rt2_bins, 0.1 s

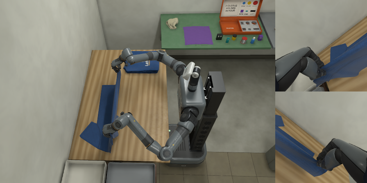R 642 -294 255, 0 0 -100, 100 1 0, 0, tips 16 36 124, 24 50 125, 6 50 125, -13 47 121. L 641 291 255, -1 0 -100, -100 0 1, 1, tips 17 -34 125, 24 -50 125, 6 -52 126, -13 -48 121. Base. Camera 347 994 1758, 6 -58 -81, -100 -3 -5

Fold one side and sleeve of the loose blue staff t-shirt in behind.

0 131 128 131 128 128 128 255 128 128 128 128 128 128 128 128 128 128 128 128 131 128 131 128 128 128 255 128 128 128 128 128 128 128 128 128 128 128 128 128 128 128
